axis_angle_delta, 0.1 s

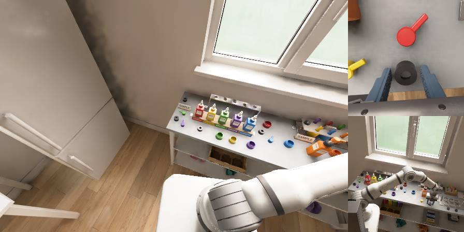R 288 -628 15, 0 0 -100, -26 -97 0, 45. Base. Camera -2 159 750, 61 7 -79, 12 -99 0

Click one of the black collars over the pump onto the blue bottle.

position: 0.0 0.0 0.1; gripper: 0.5
base: 0.0 0.0 0.0
